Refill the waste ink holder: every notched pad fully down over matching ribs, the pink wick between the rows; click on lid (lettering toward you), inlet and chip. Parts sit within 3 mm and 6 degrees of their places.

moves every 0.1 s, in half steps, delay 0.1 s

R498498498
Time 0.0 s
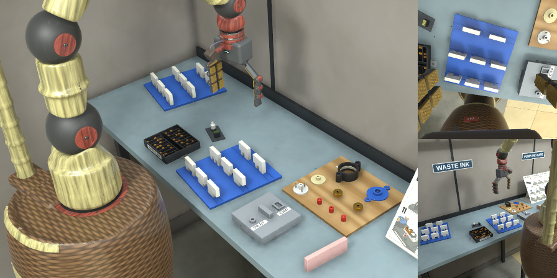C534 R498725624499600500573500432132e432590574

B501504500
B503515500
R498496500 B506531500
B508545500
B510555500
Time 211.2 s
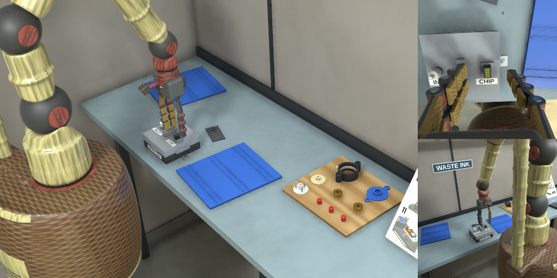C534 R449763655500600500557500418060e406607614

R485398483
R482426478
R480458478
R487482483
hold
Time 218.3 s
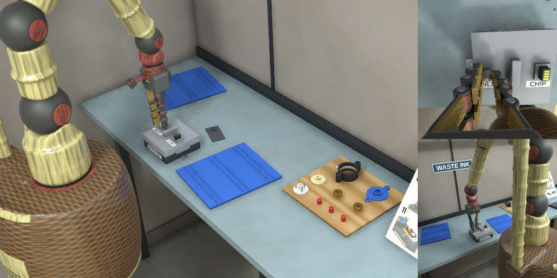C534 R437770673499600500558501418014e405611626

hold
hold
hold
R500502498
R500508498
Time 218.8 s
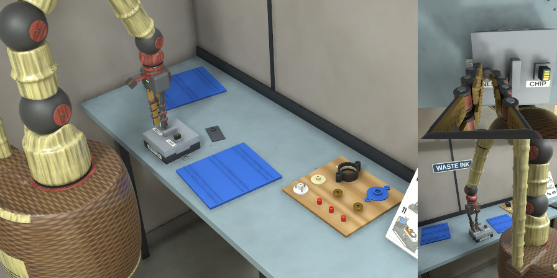C534 R437770673499600500558501418013e406612627

R500514498
R500520498
R498524498
R498528498500500500500
R498530498
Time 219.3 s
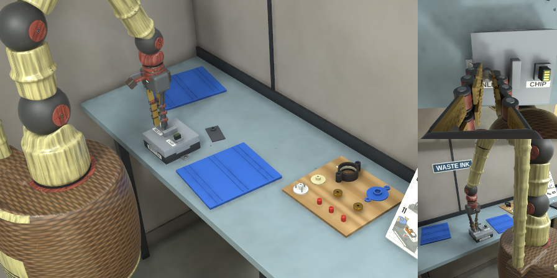C534 R437770673499600500558501418013e406612627

hold
hold
hold
hold
R498526498
R498528498
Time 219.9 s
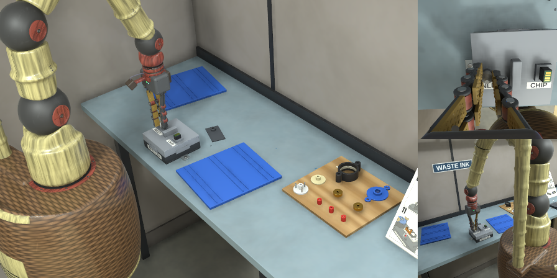C534 R437771673499600500558500418013e406613628

hold
R498528498
hold
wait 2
R498514498
R498502498
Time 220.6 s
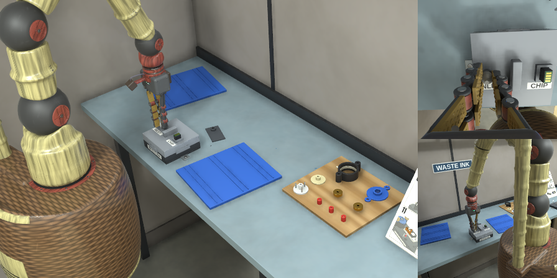C534 R437771673500600500558500418013e407613628

R498498498
R498494498
hold
hold
R498494498500500500540
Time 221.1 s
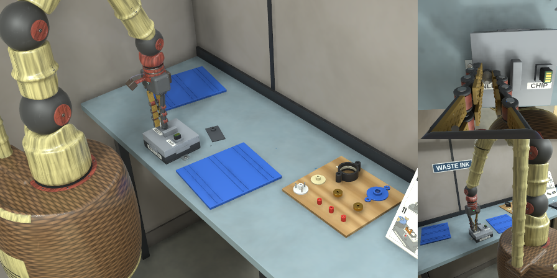C534 R437771673499600500558500418013e406612628

R498494498500500500540
R498494498502500500540
R498494498502500500540
R498494498500500500540
R500496498500500500540
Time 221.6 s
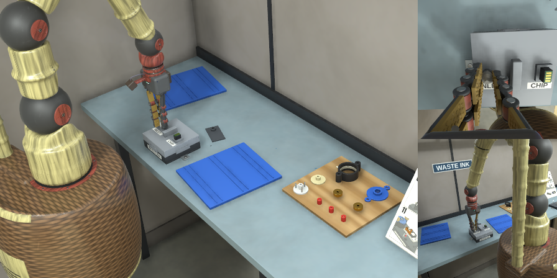C534 R437771673499600500558501418017e406612627

R500498498500500500537
hold
R501498496
hold
hold
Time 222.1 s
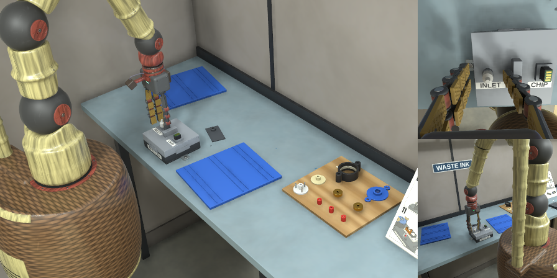C534 R437771673499600500558500418057e406612627

hold
R500488498
R498472498
R498446498
R499420496
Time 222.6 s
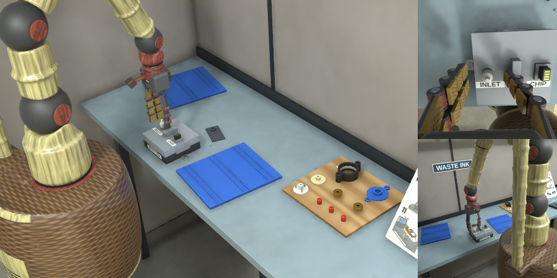C534 R437769673499600500557500418060e405611626

R501404496
R501398496
R497410493
R490432488
R484460480
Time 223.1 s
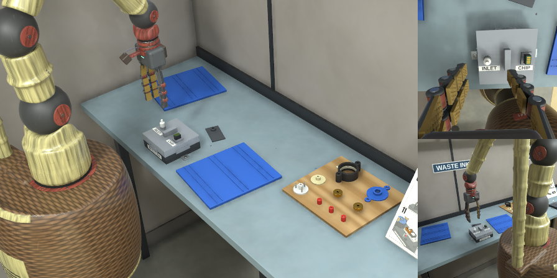C534 R436747673500600501558501418060e396602613

R479480475
R480492476
hold
hold
hold
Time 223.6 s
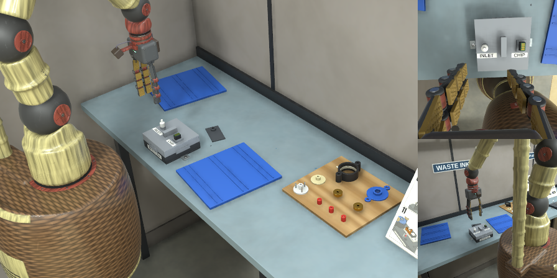C534 R432742668500600500558500418060e391599606

hold
hold
hold
hold
hold
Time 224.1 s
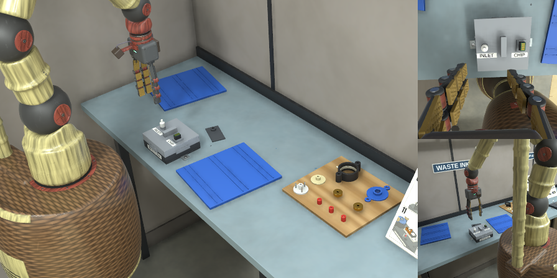C534 R432742668499600500558500418060e391599606

hold
hold
hold
hold
hold
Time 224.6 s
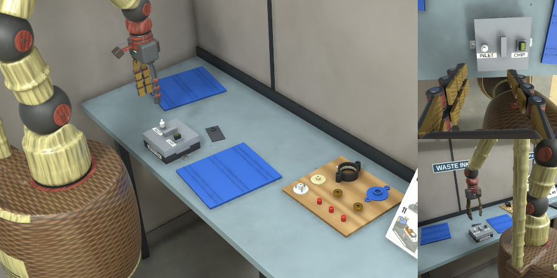C534 R432742668499600500558500418060e391599606

hold
hold
hold
hold
hold
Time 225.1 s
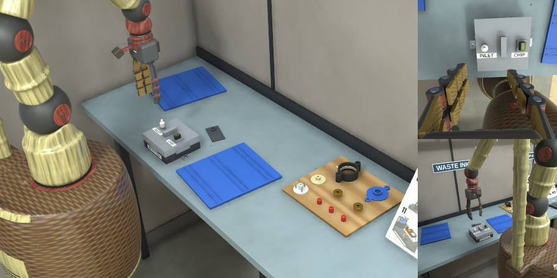C534 R432742668499600500558500418060e391599606

done
